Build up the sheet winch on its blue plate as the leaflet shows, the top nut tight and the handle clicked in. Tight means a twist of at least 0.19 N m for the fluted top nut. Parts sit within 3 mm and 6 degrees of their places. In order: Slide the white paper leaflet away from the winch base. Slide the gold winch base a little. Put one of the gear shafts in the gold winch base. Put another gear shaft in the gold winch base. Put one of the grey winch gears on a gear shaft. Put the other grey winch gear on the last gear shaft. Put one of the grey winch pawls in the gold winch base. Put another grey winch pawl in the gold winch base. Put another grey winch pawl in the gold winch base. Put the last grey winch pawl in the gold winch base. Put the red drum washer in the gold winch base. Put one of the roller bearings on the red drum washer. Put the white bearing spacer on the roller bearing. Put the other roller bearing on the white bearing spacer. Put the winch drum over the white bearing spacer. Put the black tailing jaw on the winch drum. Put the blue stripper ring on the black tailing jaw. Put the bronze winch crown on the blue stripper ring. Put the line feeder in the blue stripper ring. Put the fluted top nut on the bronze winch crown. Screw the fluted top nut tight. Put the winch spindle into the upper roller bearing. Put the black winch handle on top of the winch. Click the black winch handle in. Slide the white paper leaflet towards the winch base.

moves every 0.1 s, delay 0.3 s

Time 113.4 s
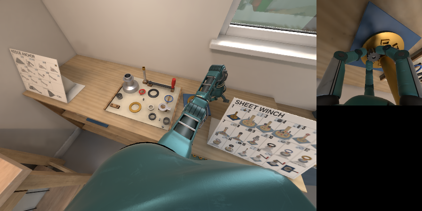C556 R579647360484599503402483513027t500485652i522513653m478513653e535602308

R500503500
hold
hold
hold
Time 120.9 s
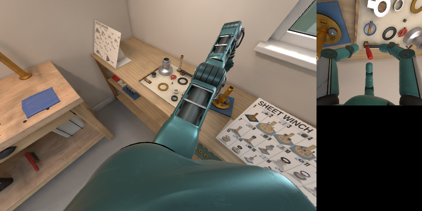C556 R576609380495593537459464584058t500462652i532518653m468518653e537562318

R495518510505519504500
R496517509505519504500
R496516507504519504500
R496515507504519503500
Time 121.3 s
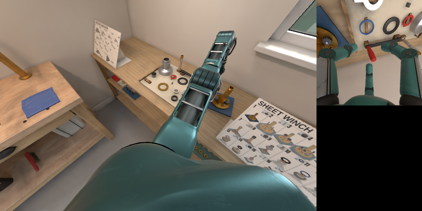C556 R574617385502590544483457589060t500462652i533519653m467519653e536566319

R496513506504519503500
R496513506503519504500
R495512505503519504500
R495509504503519504500
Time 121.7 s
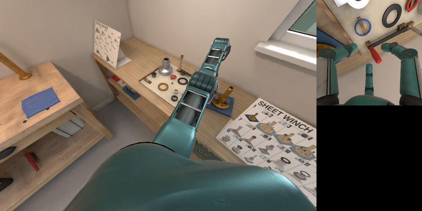C556 R573623388510587548510451587060t500462652i533519653m467519653e535571319

R495510503502519504500
R496508503502519504500
R496507502502519504500
R495506502502520504500
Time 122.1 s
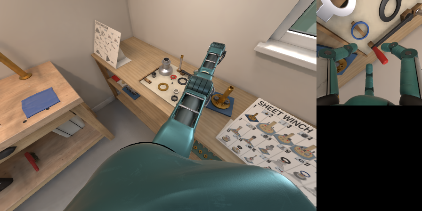C556 R571627390519586547536450579060t500462652i533519653m467519653e534574319

R495505502502520504500
R494504501502519504500
R494503500501519504500
R493503500501519505500
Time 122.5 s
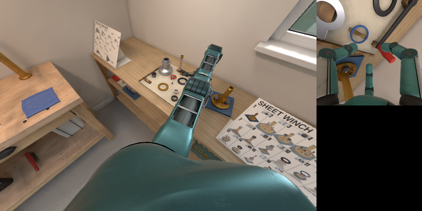C556 R569630390527587542559451564060t500462652i533519653m467519653e533577319

R493501500501519505500
R492501500501519505500
R491500500501519505500
R490499499501519505500
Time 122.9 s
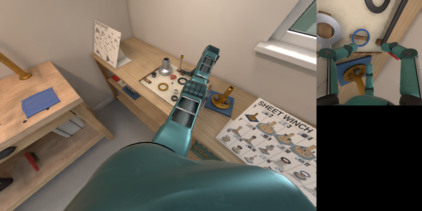C556 R567631390532588536577454544060t500462652i533519653m467519653e532580319

R489498498501519505500
R489497498500519506500
R488497498500518506500
R487495499501518506500
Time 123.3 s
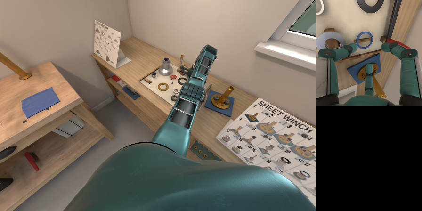C556 R563631390534590528589459520060t500462652i533519653m467519653e530584319

R486496498501519506500
R486495497500519507500
R485496497500519507500
R485496496500519507500
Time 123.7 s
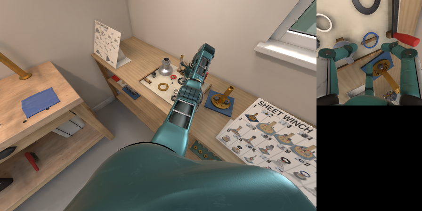C556 R557629389533593519594468495060t500462652i533519653m467519653e528587319

R484498495500518507500
R483499495500518506500
R483501494499519506500
R483502494499519507500
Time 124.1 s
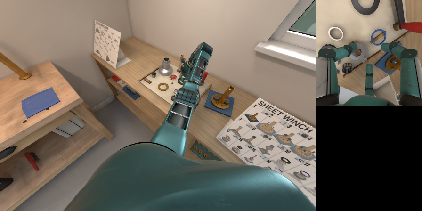C556 R551628387527596511593477470060t500462652i533519653m467519653e526591319

R484503493499519507500
R484505492500518506500
R484507492500519506500
R484509491500519506500
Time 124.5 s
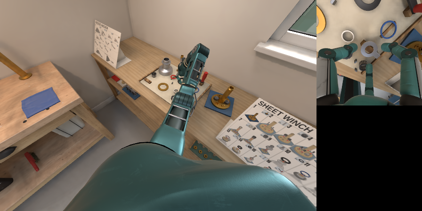C556 R544629384520598503583485446060t500462652i533519653m467519653e523597317

R485510491500519506500
R486512491500519505500
R487513491500519505500
R488515490500519505500
